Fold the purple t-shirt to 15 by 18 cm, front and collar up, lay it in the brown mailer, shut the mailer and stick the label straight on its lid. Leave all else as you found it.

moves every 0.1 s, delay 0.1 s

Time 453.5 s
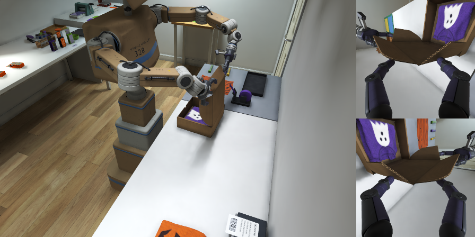C540 R539661492542559569536420548095t500444646i500555647e452608441 L562661540470558424514581557094t500556646i500445647e534607627

hold
R498499504503500500500t500503500i500495500 L495499500498500502500t500495500i500504500
R497500506506501499500 L494500500496499504500
R497500505506501499500t500503500 L494500500496499504500i500504500
R498499503505500499500t500504500 L495499500496500504500i500504500
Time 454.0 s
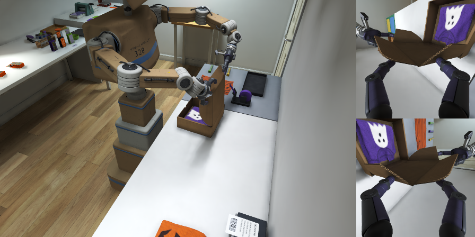C540 R539661494542557571536418544090t500445646i500552647e451610441 L562661540469555423512583555089t500553646i500447647e534608628

R499499504505500499500t500502500 L496499499496500503500t500490500i500515500
R499500504505500499500t500504501i500492500 L497499499497500503500t500480500i500527498
R499499503505500499500t500511501i500483500 L496499499497500502500t500479499i500527497
R499499503505500498500t500515500i500478498 L496499498496500502500t500505500i500489500
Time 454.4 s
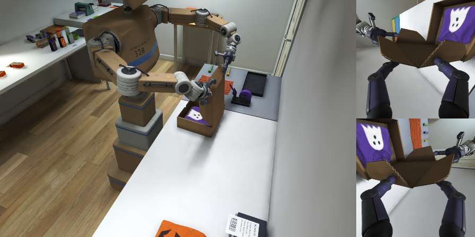C540 R539662495543551574535415538086t500447646i500549647e450613440 L561662539467550420508586551068t500546646i500461647e534611629

R500499504504500497500t500501500i500506500 L496499499496501502500t500513500i500478501
R500499504504500497500i500514500 L496499499496501502500t500516500i500475500
Rt500496500i500518500 L497500499t500510499i500490499
Rt500499500i500507500 Li500499499
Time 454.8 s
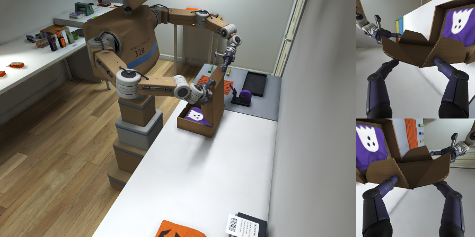C540 R539662495544546577533412533078t500450646i500544647e449616440 L560661539465546418506588547084t500551646i500451647e534613629

Ri500501500 L498499500499500500500t500502500i500502500
Lt500499500
R499499502500499499500t500508500i500494500 L498499501499500499500t500491501i500507501
R498500503500498496500t500513500i500488500 L495500501498502496500t500485501i500512501
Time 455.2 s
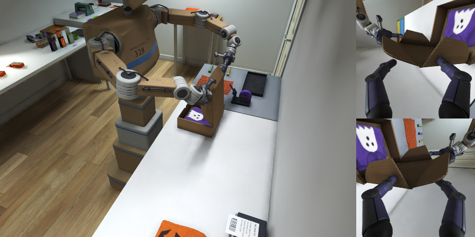C540 R539662495545545577533411533086t500449646i500551647e449616440 L560662539464545418506589546090t500556645i500450646e534614629

R497501505499496493500i500488500 L492501501496504492500i500511500
R495501505496496491500t500505500i500493500 L491501501496505490500i500504499
R494501505494497490500t500512499i500482498 L492501502496504489500t500492500i500503500
R494502504493497490500t500522497i500469493 L493501501497503489500t500492500i500499500
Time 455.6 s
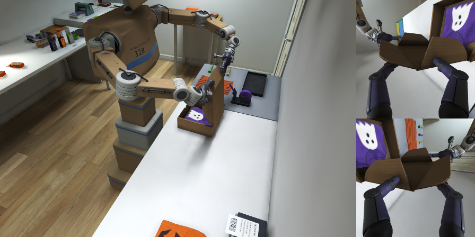C540 R538662496545544578524410537069t500456646i500542647e448617440 L559663539465545418516589542071t500547646i500459647e534614632

R495503505492497490500t500524496i500467492 L493501501497503489500t500499500i500508500
R495503504492497491500t500525495i500470491e499496499 L494501501498503489500t500487499i500524496
R496503504491497491500t500514497i500485496e501494499 L494501501499503488500t500477496i500536490
R496503504490496491500t500504500i500494499 L494501500500503488500t500473495i500531490
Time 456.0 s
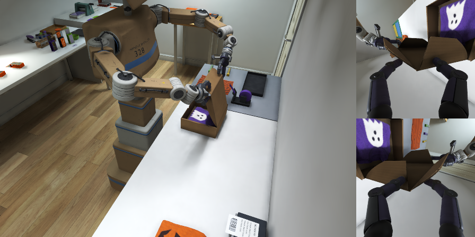C540 R537664497548546575511412546035t500472644i500523644e446616438 L557664540469548418532587539061t500545646i500467646e533614636

R497502504490497492500t500497501i500502501 L495501499500502490500t500486498i500514496
R498499504494498495500t500495502i500508503 L496499499500502494500t500499500i500497502
Rt500495501i500509502 Lt500506501i500489504
Rt500496501i500508502 Lt500508501i500487504
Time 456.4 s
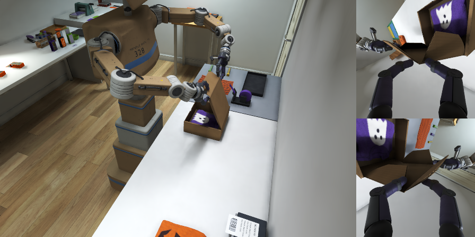C540 R536665498550550571501418557033t500472645i500522644e445614437 L556665540474553419544581538025t500529644i500488641e533612638

Rt500496501i500506501 Lt500503501i500485503
R499500501i500505501 Lt500505501i500482502
Rt500497500 Lt500505502
Rt500498500i500503500 Lt500506502i500491501
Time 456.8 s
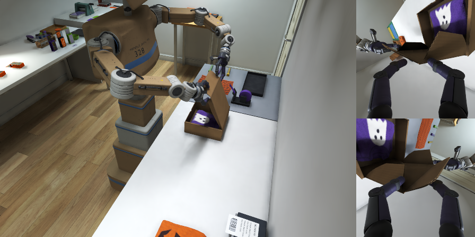C540 R536665498550550571501418557045t500468646i500530646e445614437 L556665540473553419545581538047t500535645i500471646e533612638

Ri500502500
hold
Rt500499500 Lt500501500
R500500501501500500500t500498500i500502500
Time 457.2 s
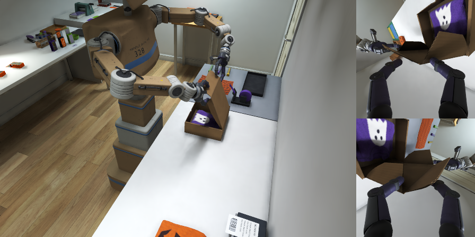C540 R536665498550550571501418557050t500466645i500533646e445614437 L555665540473553419545581538061t500540647i500462647e533612638

R500502500504500500500t500494501i500506501 Lt500500499
R500502500504500500500t500490501i500510501 Lt500499500
R499500500t500490500i500510500 Lt500499500
Rt500493500i500508500 Lt500498500
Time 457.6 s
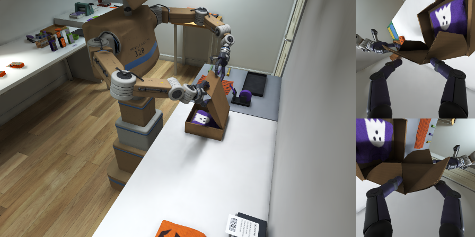C540 R536666497550547573501416554061t500461646i500538647e445616437 L555665540473553419545581538062t500540646i500462647e533612638

Rt500495500i500506500
hold
Lt500498500
Rt500501500i500499499
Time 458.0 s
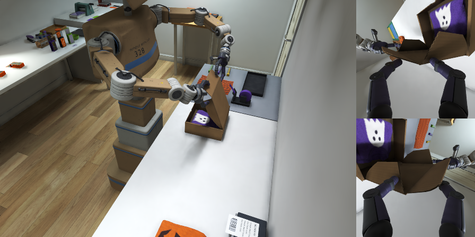C540 R536665497550547573501416554077t500453646i500546647e445616437 L556665540473553419545581538061t500540646i500462647e533612638

Rt500507500i500491499
Ri500490500 Lt500498500
Rt500507500i500491500
Rt500508500i500492500 Lt500498500
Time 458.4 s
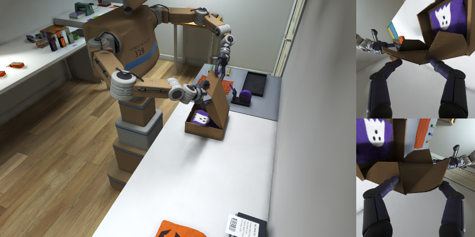C540 R536666497550547573501416554072t500454646i500543646e445616437 L555665540473553419545581538060t500539646i500462647e533612638

Rt500508500 Lt500497500
hold
hold
Rt500503500i500497500
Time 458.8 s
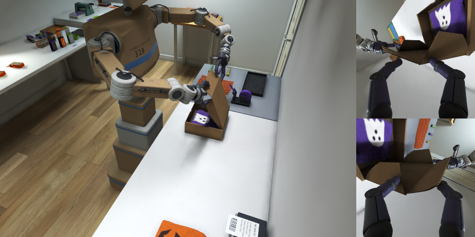C540 R536665497550547573501416554065t500458646i500540647e445616437 L555665540473553419545581538060t500539646i500462647e533612638

Rt500502500i500498500 Lt500498499
R499500500501500500500t500501500i500499500
R499502499503500499500t500501500i500499500
R500503497504499498500t500498500i500501500
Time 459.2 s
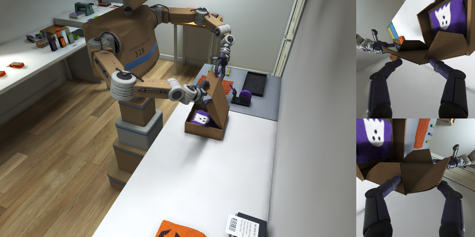C540 R536666497550546573501415553066t500458646i500541647e445616437 L555665540473553419545581538060t500539646i500462647e533612638

R500504496505500499500t500495500i500503500
R500504496504501500500t500493500i500505500 Lt500498500
R500503495503502502500t500493500i500504500 L499499501
R500501495502502502500t500495500 Lt500498501
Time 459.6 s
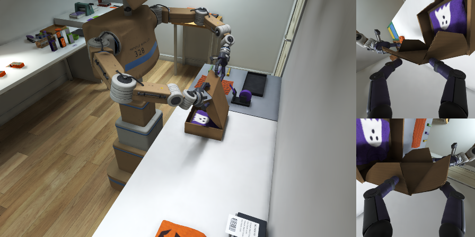C540 R536667496550542576501412548078t500453646i500548647e444619437 L555665540473553419545581538059t500538645i500462647e533612638

R499500495500502503500t500497500
R499500495499502503500t500499500i500501500 Lt500499501
R499500495499502503500t500506500i500494500 L498498500
R500500495499502502500t500511500i500487500
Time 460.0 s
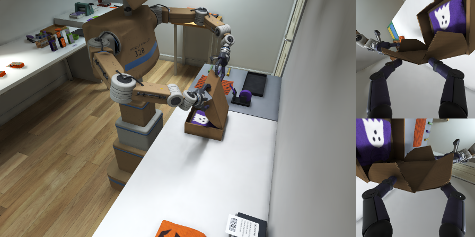C540 R537668493551544574507412547084t500450646i500550647e444619437 L556665540473553419545581538058t500537646i500462647e533612638

R500499495499502501500t500515499i500479499 Lt500501500
R499499495499501501500t500513499i500480498
R499499496498500501500t500509499
R500500496498500500500t500508499
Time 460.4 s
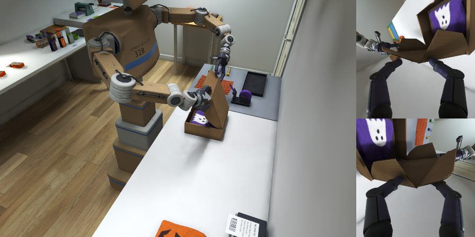C540 R537668491551546573510413548054t500465645i500536646e444618437 L555665540473553419545581538059t500538647i500462647e533612638

R500500497
R499500498499500500500t500503500i500495500
R499500499499500500500t500500501i500497500
R499499500t500498501i500499500
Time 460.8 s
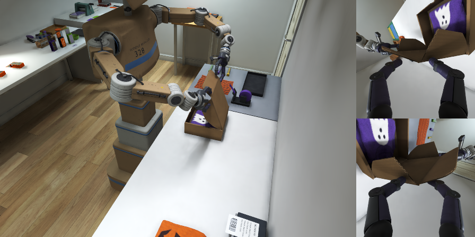C540 R537669489551547572510414550046t500470645i500533646e444617437 L555665540473553419545581538059t500538647i500462647e533612638

Ri500499500
Ri500499500
Rt500498500i500500501 L499499501500499501500t500511500i500490500
L500501502499498502500t500512500i500488500
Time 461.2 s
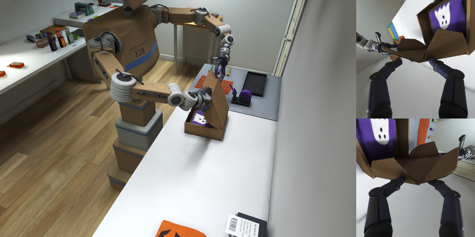C540 R538669489551547572510414550049t500469646i500534646e445617437 L555665540473553419544581538060t500538647i500462647e533612638

L501503503499496503500
Ri500499500 L501503504499495504500
L500502505499495504500
L500503505499495503500
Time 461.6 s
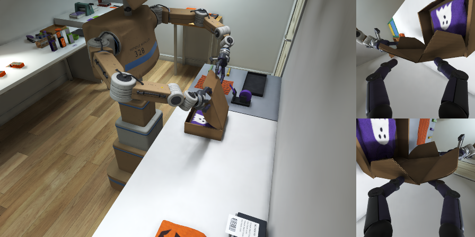C540 R537669489551547572510414550051t500467646i500535647e444617437 L556667541475550417538584539082t500550647i500451647e533614640

L501503504499494503500
L501504504499494504500
L500503505500494504500
L499502504501494504500
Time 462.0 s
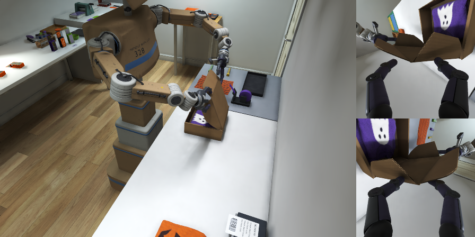C540 R537669489551547572510414550051t500467646i500535647e444617437 L557669542479548415530586541082t500550647i500451647e532617643

L499500504501493503500
L499500503502493503500
L499499503502494503500
L499499503502496503500
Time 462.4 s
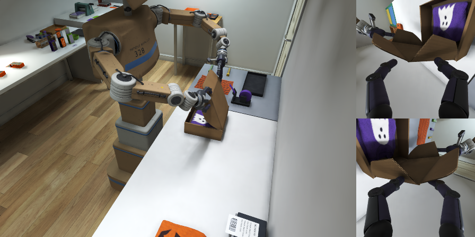C540 R537669489551547572510414550051t500467646i500535647e444617437 L558669543485549414522586546082t500550647i500451647e531619647

L498499502502497502500
hold
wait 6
Rt500493501
Rt500485501
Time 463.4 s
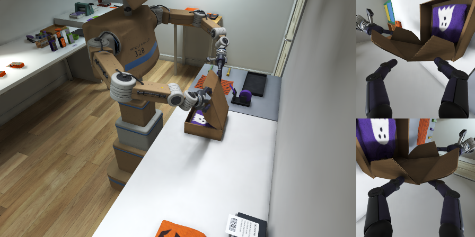C540 R537669489551547572510414550051t500467646i500535647e445617437 L558669544487551415518586548082t500550647i500451647e531619648

Rt500486500i500499499
hold
Ri500498499
Ri500498500
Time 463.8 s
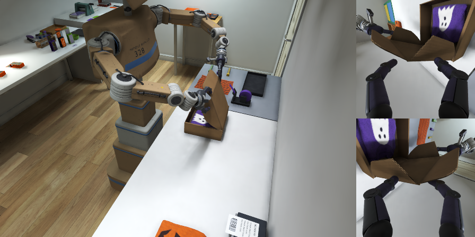C540 R538669489551547572510414550066t500453646i500535646e445617437 L558669544487551415518586548082t500550647i500451647e531619648

hold
Ri500498501
hold
Ri500497501
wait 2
R498499501 L498499500499500501500
R498499501501501501500i500498499 L497499499498499502500
R497500502502502503500i500499498 L496500498498498503500
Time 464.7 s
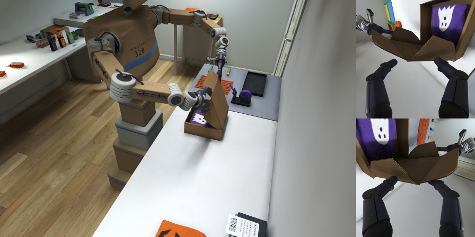C540 R537669489551547572510414550066t500452646i500534647e444617437 L557669544487550415518586548082t500550647i500451647e531619648

R497500502503503504500i500499497 L495500497498497505500
R497499502504503505500 L494500496498497506500
R497499502504503505500 L494500495498497506500
R497499501503503504500i500499500 L496500495500497505500
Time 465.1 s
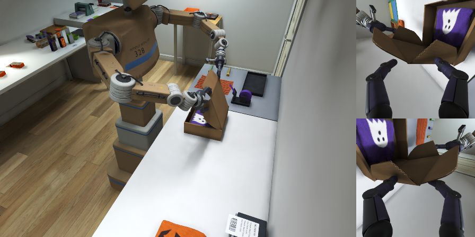C540 R537669490551547572516412546066t500452646i500534645e444618437 L556670542487547413510588546082t500550647i500451647e530621648

R497499501502502503500i500500502 L497500496501498504500
R498499501502501501500i500500504 L497499497501498502500
R499499502502500499500i500499504 L497499498501499501500
R499499502503501499500i500498504 L497499498
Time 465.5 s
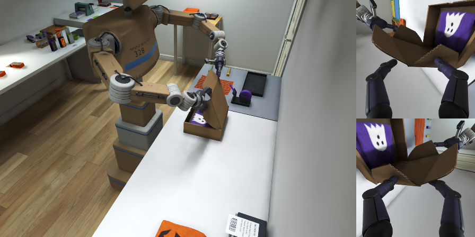C540 R536669490552546572522412542067t500452646i500535647e443619437 L555670540487547413504588547083t500550646i500451647e530622647

R499500502505501498500i500497502 L497499498499500501500t500500499
R499500503506500497500t500501501i500496499 L497499498497499501500
R499501503507500497500i500498496 L497499497496499501500
R500501503507501497500i500504495 L497498497496500500500
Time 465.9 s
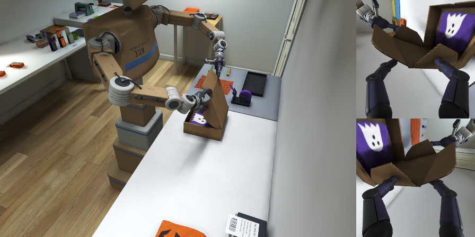C540 R536669490553541574520409536066t500452646i500534650e442622437 L554671539487546412502589546083t500551646i500451647e530623647

R500501503507500496500i500508494 L497498497495501499500
R500500503506500496500i500506494 L497498497495501499500
R499500502505500497500t500498499i500502498 L497498498496500499500t500499501
R499500502504500497500t500497499i500497502 L497498498497500500500
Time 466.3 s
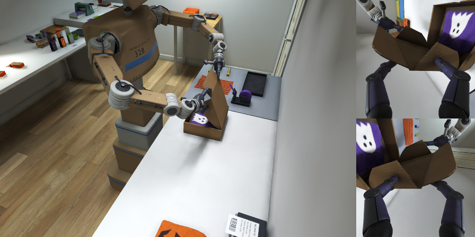C540 R537670491555531578515405527069t500453647i500539643e442627437 L554670538487540410503591540084t500551645i500451647e530626647

Rt500496499i500496504 L497499499497501500500
R499499502i500494504 L497499500t500498501
R497499503501500499500i500491505 L496499501499500499500
R494500504500500498500t500500501i500489504 L494500502t500498500
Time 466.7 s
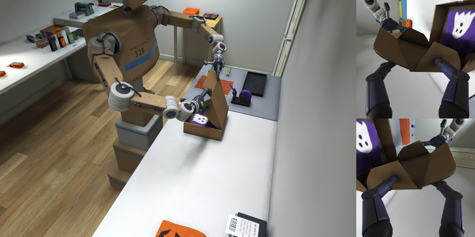C540 R537670492556527579513404524071t500450646i500537646e441629438 L553670538486537408504593537084t500551646i500451647e529627648

R492500505t500503501i500489502 L492500503499500499500
R490501506499501498500t500506501i500490499 L490500504499501498500
R489501507500501498500t500508501i500494495 L490500505499501497500t500497500
R487502507500501497500t500510501i500503495 L489500505
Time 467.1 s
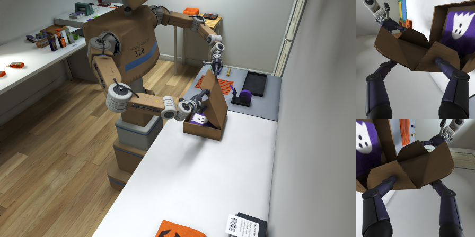C540 R534671493557526578511404524065t500449646i500531650e438630437 L551671539487537408506593537084t500552646i500451647e528628650

R487501507499500497500 L488500506498501498500
R487501507499500497500 L488501506498501497500t500497500
R487501507499500497500 L488502506499501497500
R487501508499501497500t500492498i500498502 L488502506499501498500
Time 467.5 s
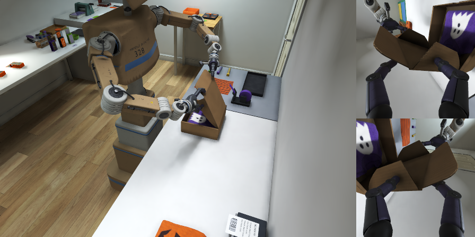C540 R529672495558525577508404525062t500457647i500536645e434631435 L546671541487536408510593535082t500549646i500451647e527629654

R489501507499501497500t500487496i500496503 L489501505499500498500
R490501506t500487496i500495503e496500499 L490501505499500498500
R492501505500500498500t500489497i500494502e498499499 L492500504499501498500t500499500
R493500504500500498500t500497500 L494500503
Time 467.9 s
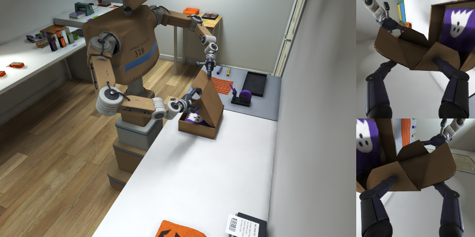C540 R525673498560524576505404526072t500446644i500535648e430632434 L542673543488536407513593535082t500550646i500451647e525629657

R495500503t500506503i500496498 L496500502
L497499501e501498499
Le502497498
hold
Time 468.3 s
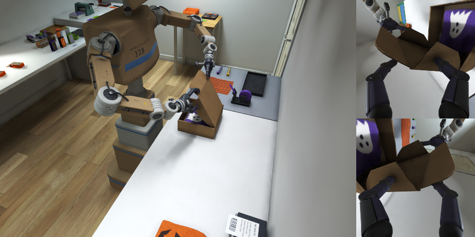C540 R523673499561523576504404526072t500445645i500533648e429631433 L541673544488536407514593534083t500550646i500451647e525629658

hold
hold
R499499501499500499500 L498498500499500500500
R498500501499499498500 L497499500498500500500
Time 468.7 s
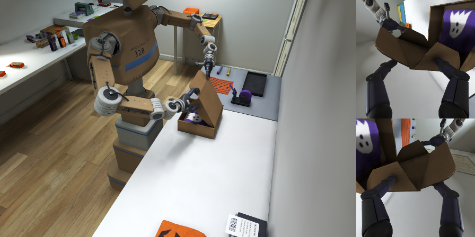C540 R523673499561523576504404527070t500446646i500534647e429632433 L541673544488536407514593534083t500550646i500451647e525629658

R497500502 L496500500497500500500t500499501
R497500502500500498500 L495500500496500500500
R497500502499500498500 L495500500496500499500
R496501502499499498500 L495501500497500498500
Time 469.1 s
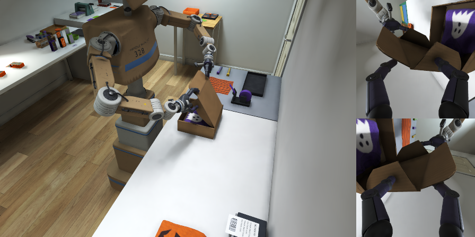C540 R523674499561523576502404527070t500447646i500533647e428632433 L540673544488532406514594530083t500551646i500451647e524630659

R496501502499499498500 L495502500498501498500
R495502502499500497500 L495502501498501498500
R494503503499500496500 L494503501498501497500t500498500
R493504503499499496500 L493504502498500496500
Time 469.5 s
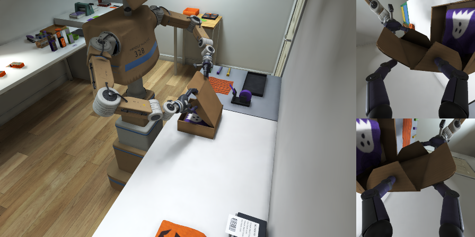C540 R521675500561522576498404529070t500447646i500533647e427632433 L538674545488530405518595527083t500550647i500451647e523632660

R493504503498499495500 L492504502498500496500t500499499
R492505503498499495500 L491505502498501495500
R492506504498499494500 L491506503498501495500
R492507504498499494500 L491507503498501494500
